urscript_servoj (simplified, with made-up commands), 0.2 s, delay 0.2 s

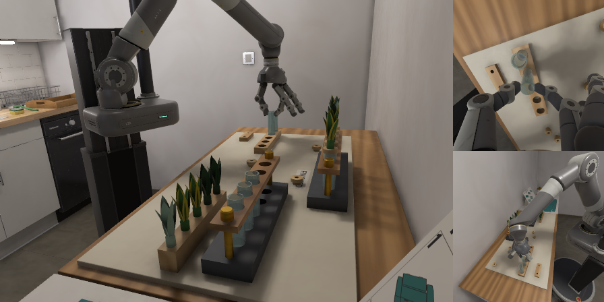R joints -60 32 10 98 -23 60 46, 275 524 135, 0 0 -100, 98 18 0, 24, tips 0 -27 176, 30 116 164, 0 21 178, -30 116 164. Torso joints 811. Camera 1143 -422 380, -74 60 -30, 64 77 -5
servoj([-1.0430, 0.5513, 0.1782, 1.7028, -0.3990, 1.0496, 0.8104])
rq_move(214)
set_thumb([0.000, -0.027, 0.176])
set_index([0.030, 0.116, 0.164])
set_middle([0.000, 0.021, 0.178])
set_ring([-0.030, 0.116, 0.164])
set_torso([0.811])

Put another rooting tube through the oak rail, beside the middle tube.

servoj([-1.0016, 0.4554, 0.1815, 1.6936, -0.4134, 1.1740, 0.7176])
rq_move(239)
set_thumb([0.000, -0.015, 0.172])
set_index([0.030, 0.103, 0.173])
set_middle([0.000, 0.004, 0.171])
set_ring([-0.030, 0.103, 0.173])
